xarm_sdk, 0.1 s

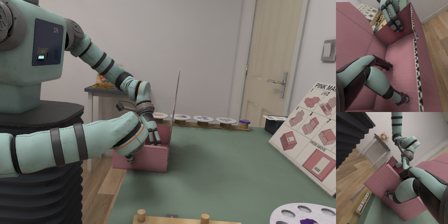R 394 -161 836, 2 40 -92, 3 92 40, 6, tips 13 34 102, 17 53 104, 4 54 103. L 427 -6 814, 2 -1 -100, -56 83 -2, 77, tips 14 4 103, 18 -86 105, 3 -87 105. Base. Camera 480 -812 1117, 1 98 -21, 100 1 8
right.set_servo_cartesian([394.1, -160.9, 835.6, 156.6, 0.1, 177.8])
right.set_gripper_position(64)
right.move_thumb(12.9, 34.5, 102.2)
right.move_index(17.5, 52.8, 104.1)
right.move_middle(4.5, 53.5, 102.6)
left.set_servo_cartesian([426.6, -5.8, 813.7, -178.9, 0.4, -145.8])
left.set_gripper_position(814)
left.move_thumb(14.4, 3.7, 103.3)
left.move_index(18.0, -85.6, 105.5)
left.move_middle(3.5, -86.7, 105.2)
base.move(0.0, 0.0, 0.0)

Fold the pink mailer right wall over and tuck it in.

right.set_servo_cartesian([395.0, -160.2, 836.0, 156.0, 0.2, 177.9])
right.set_gripper_position(0)
right.move_thumb(14.5, 58.5, 89.2)
right.move_index(17.0, 37.5, 98.2)
right.move_middle(4.4, 44.4, 97.8)
left.set_servo_cartesian([425.3, -4.1, 804.7, -180.0, 0.1, -146.2])
left.set_gripper_position(655)
left.move_thumb(11.4, 2.7, 103.3)
left.move_index(18.0, -86.1, 105.2)
left.move_middle(5.4, -78.7, 106.9)
base.move(-0.1, -0.1, 0.0)
